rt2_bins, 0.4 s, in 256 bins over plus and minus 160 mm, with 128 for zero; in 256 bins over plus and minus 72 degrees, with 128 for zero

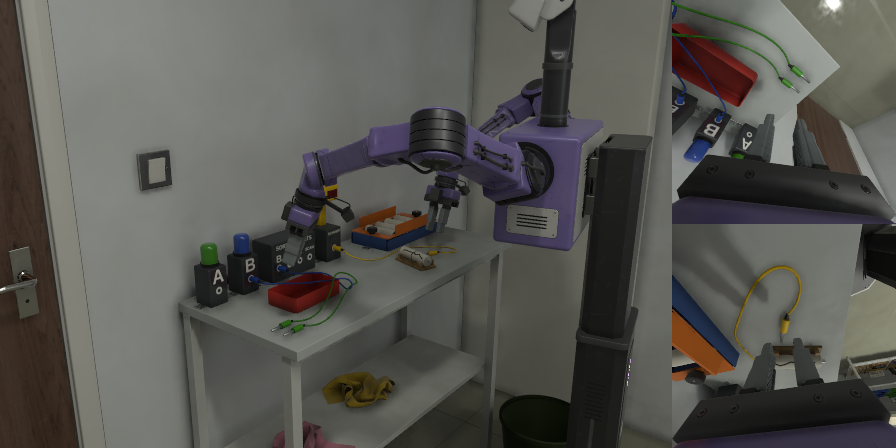R 410 -224 934, 9 31 -94, -96 27 -1, 28. L 503 411 1023, 31 9 -95, -29 96 0, 28. Camera -241 1514 1479, 48 -83 -28, -87 -49 -1

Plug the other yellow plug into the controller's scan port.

0 126 126 125 128 128 129 180 128 128 128 128 128 128 178
